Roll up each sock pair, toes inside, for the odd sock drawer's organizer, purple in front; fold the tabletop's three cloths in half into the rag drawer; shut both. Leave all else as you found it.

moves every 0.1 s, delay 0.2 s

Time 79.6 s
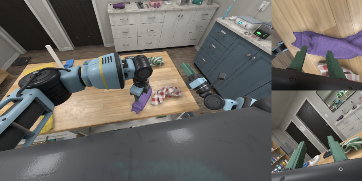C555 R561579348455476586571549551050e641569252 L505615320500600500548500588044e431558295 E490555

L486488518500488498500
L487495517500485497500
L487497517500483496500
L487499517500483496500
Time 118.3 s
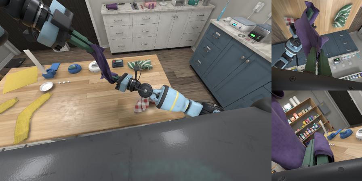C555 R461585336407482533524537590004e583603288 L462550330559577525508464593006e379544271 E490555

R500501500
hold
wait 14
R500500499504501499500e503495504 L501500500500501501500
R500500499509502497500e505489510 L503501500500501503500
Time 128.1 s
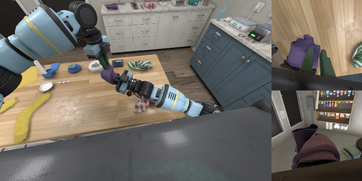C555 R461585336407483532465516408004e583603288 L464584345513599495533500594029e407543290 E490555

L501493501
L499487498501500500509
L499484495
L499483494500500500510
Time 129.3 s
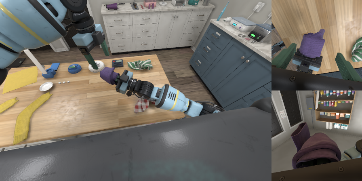C555 R462585336407483532465516408004e583603288 L462571339513599496533499595090e403537288 E490555

hold
hold
hold
hold
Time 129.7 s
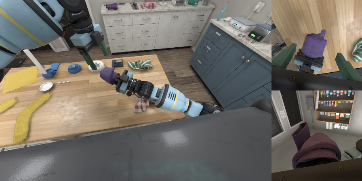C555 R462585336407483532465516408004e583603288 L461571338513599496533500595090e402537287 E490555

L500504499501500504497
L499508499503500509493
L499510499505500513500e506492502
L498512499505500515496e507487502
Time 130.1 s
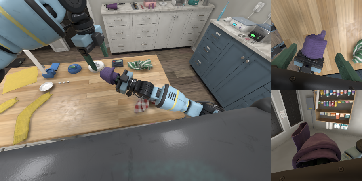C555 R462585336407483532465516408004e583603288 L461572338509600497533500594083e402537287 E490555

L498514499505500514500e507489502
L498515499504500512500e507492502
L497515499503500508500e503497501
L496517500501500503497
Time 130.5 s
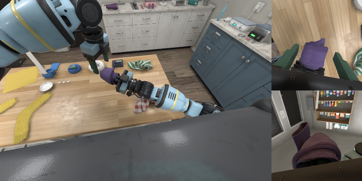C555 R461585336407483532465516408004e583603288 L460579337486599505533500594079e406533289 E490555

L496518500
L497517500
L497517500
L497517501
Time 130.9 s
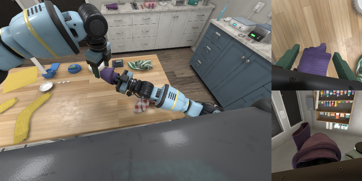C555 R461585336407483532465516408004e583603288 L459586337484598506533500594076e405536289 E490555

L497514501
L498511500500500500497
L499506500
L500502500
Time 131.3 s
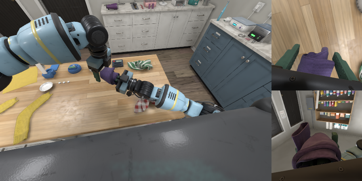C555 R461585336407483532465516408004e583603288 L458592337484598506533500594075e404538288 E490555

hold
hold
hold
hold
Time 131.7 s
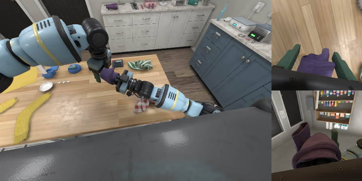C555 R461585336407483532465516408004e583603288 L458593337484598506533500594073e404539288 E490555

L500499500500500500496
hold
L500500500500500500496
L500500500500500500496
hold
L500500500
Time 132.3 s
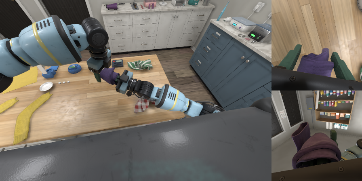C555 R461585336407483532465516408004e583603288 L458593337484598506533500594065e404539288 E490555

L500500500500500500496
hold
L500500500500500500496
hold
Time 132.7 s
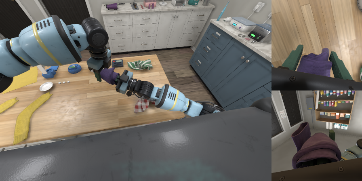C555 R461585336407483532465516408004e583603288 L458592337484598506533500594061e404539288 E490555

L500500500500500500497
hold
hold
hold
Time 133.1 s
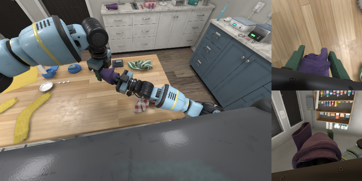C555 R461585336407483532465516408004e583603288 L458593337484598506533500594054e404539288 E490555

L500500500500500500496
hold
L500500500500500500496
hold
hold
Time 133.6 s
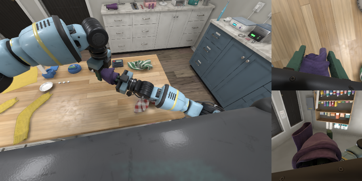C555 R461585336407483532465516408004e583603288 L458593337484598506533500594046e404539288 E490555

hold
L500500500500500500496
hold
L500500500500500500496
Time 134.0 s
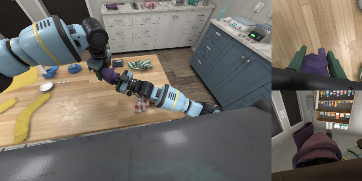C555 R461585336407483532465516408004e583603288 L458593337484598506533500594042e404539288 E490555

hold
L500500500500500500497
hold
hold
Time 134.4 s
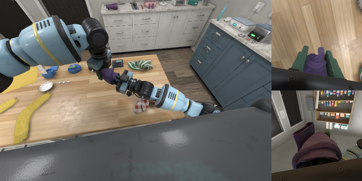C555 R462585336407483532465516408004e583603288 L458593337484598506533500594036e404539288 E490555

hold
L500500500500499500496
hold
L500500500500500500496
hold
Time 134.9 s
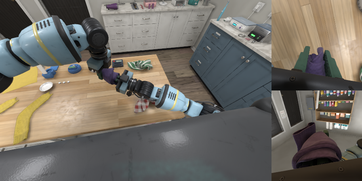C555 R462585336407483532465516408004e583603288 L458593337483598506532500595032e404539288 E490555

L501500500500500500497
hold
L501500501500500500496
hold
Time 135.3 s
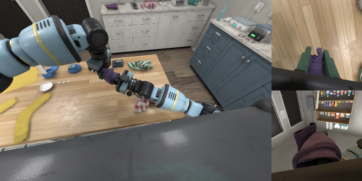C555 R462585336407483532465516408004e583603288 L457593337483598506532500595026e404539288 E490555

L501500500500500500496
hold
L501500500500500500497
hold
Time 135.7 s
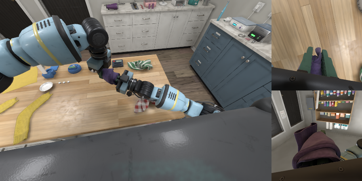C555 R462585336407483532465516408004e583603288 L457593337483598506532500595020e404539288 E490555

L501500500500500499496
hold
L501500499500500500496
hold
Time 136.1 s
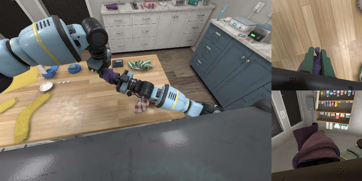C555 R462585336407483532465516408004e583603288 L457593337484599506532500595014e404539288 E490555

L502500500500500500497
hold
hold
hold
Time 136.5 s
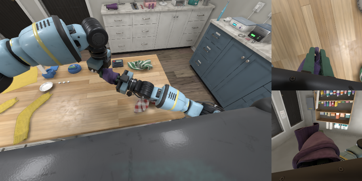C555 R462585336407483532465516408004e583603288 L457592337483598506532500595010e404539288 E490555

L501500500500500500497
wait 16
R499500500500500500510
R499500500500500500508
hold
hold
hold
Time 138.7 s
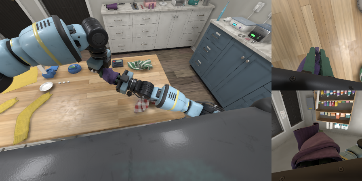C555 R462585336407483532465516408010e583603288 L457593337483598506532500595010e404539288 E490555

hold
R500500499
R502500498
R504501498
R506501497 L501500500500500500497
R508502497
R508502497
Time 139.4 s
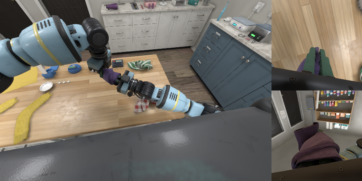C555 R463585335407483532465516408010e585603287 L458593337483598506533500595009e404539289 E490555

R508502497
R509503497
R510503497
R510503498
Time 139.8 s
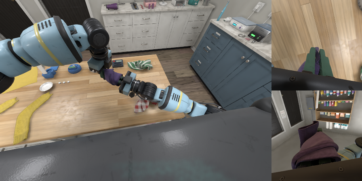C555 R466586334407483532465516408010e588603286 L458593337484598505533500594008e405540289 E490555

R509503498
R507502498
hold
R502501499
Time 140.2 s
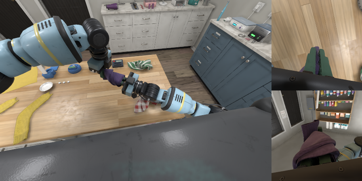C555 R469586333407483532465516408010e590603284 L458593337483598506533500595007e404539289 E490555

hold
hold
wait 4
R497500501
R494499502
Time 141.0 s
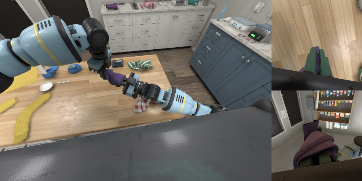C555 R470587333407483532465516408010e591603284 L458593337483598506532500595007e404539289 E490555

R492499503
R490498503
R490498503
R490498503
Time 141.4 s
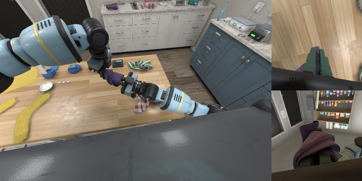C555 R467586334407483532465516408011e589603285 L458593337483598506532500595007e404539289 E490555

R491498503
R493499503
hold
hold
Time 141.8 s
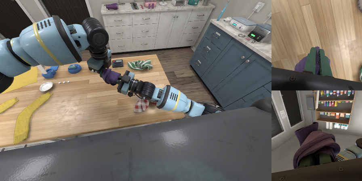C555 R463585335407483532465516408011e585603287 L458593337483598506532500595007e404539289 E490555

hold
L501500499500500499520
hold
R499499500 L500500500500500500500
hold
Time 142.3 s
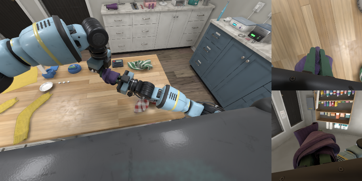C555 R463585336407483532465516408011e584603287 L458593337484599506532500595023e404539288 E490555

hold
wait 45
L501500500500500500537
hold
L500500500
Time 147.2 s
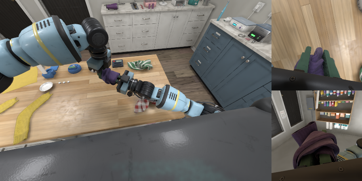C555 R462585336407483532465516408011e584603287 L458593337484598506532500595027e404539288 E490555

hold
L500500500500500500527
hold
L500500500
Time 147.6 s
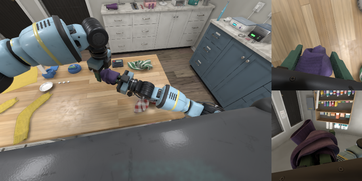C555 R462585336407483532465516408011e584603287 L458593337484598506532500595071e404539288 E490555

hold
hold
hold
R500500500500500500506
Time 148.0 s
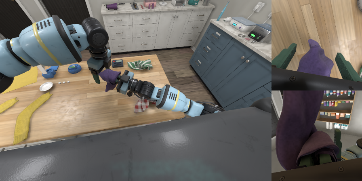C555 R462585336407483532465516408012e584603287 L458593337484598506532500595090e404539288 E490555

hold
hold
hold
R500500500500500500505
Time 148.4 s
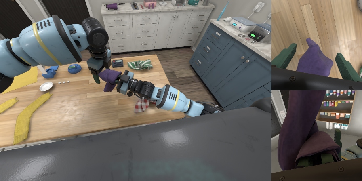C555 R462585336407483532465516408017e584603287 L458593337484598506532500595090e404539288 E490555

hold
R500500500500500500507
hold
R500500500500500500506
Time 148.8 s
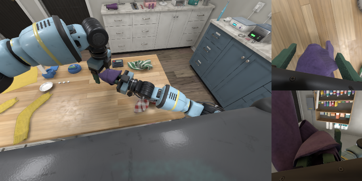C555 R462585336407483532465516408025e584603287 L458593337484598506532500595090e404539288 E490555

hold
hold
hold
hold
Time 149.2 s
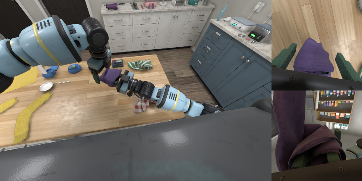C555 R462585336407483532465516408032e584603287 L458593337484598506532500595090e404539288 E490555

hold
hold
hold
hold
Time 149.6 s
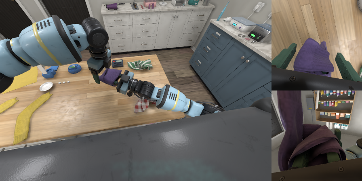C555 R462585336407483532465516408032e584603287 L458593337484598506532500595090e404539288 E490555

hold
hold
hold
hold
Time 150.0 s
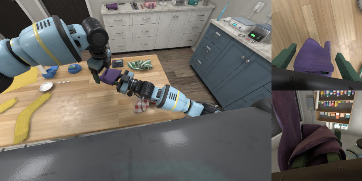C555 R462585336407483532465516408032e584603287 L458593337484598506532500595090e404539288 E490555

hold
hold
hold
hold
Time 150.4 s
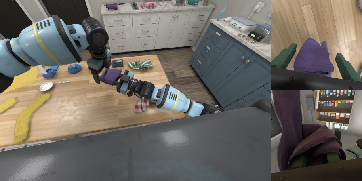C555 R462585336407483532465516408032e584603287 L458593337484598506532500595090e404539288 E490555

hold
hold
hold
hold
